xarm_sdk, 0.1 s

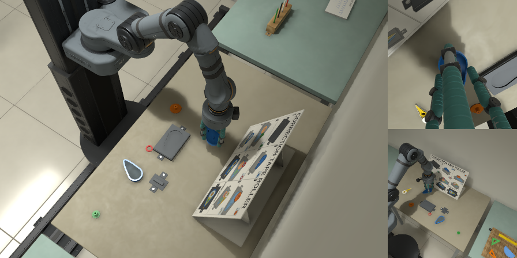R 560 -29 60, 1 0 -100, 8 -100 0, 55. Camera 826 -633 1308, -24 41 -88, 84 54 3
arm.set_servo_cartesian([560.4, -29.2, 59.7, 179.9, -0.4, 4.9])
arm.set_gripper_position(367)

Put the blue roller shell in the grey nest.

arm.set_servo_cartesian([533.3, -37.8, 59.4, 179.9, -0.4, 29.0])
arm.set_gripper_position(328)
